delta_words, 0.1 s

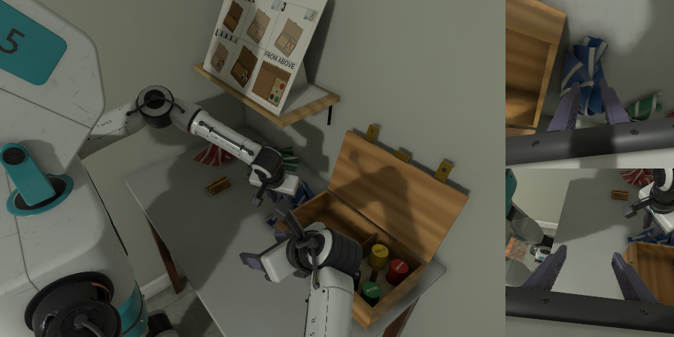R -11 594 442, -41 70 58, 82 0 58, 80. L 49 747 732, 17 91 39, -92 0 40, 34. Base. Camera 818, -4 64 77, 100 5 0

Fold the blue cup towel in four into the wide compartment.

R right 0 L right 1 down 3 away 2 tipaway 0
